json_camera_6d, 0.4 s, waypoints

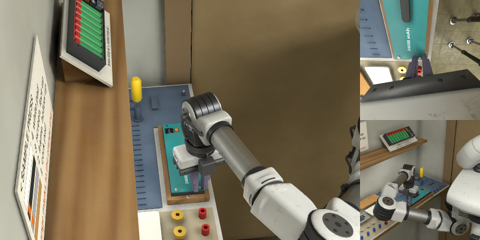R 44 146 1279, 0 73 68, 93 -25 26, 12. Camera 1021, 0 -73 -68
{"arm": {"position": [0.044, 0.146, 1.279], "rotation": [-0.363, -0.634, 0.683, 0.932, -0.248, 0.264], "gripper": 0.012}}

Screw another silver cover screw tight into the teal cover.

{"arm": {"position": [0.044, 0.146, 1.279], "rotation": [-0.979, -0.138, 0.151, 0.205, -0.668, 0.715], "gripper": 0.012}}
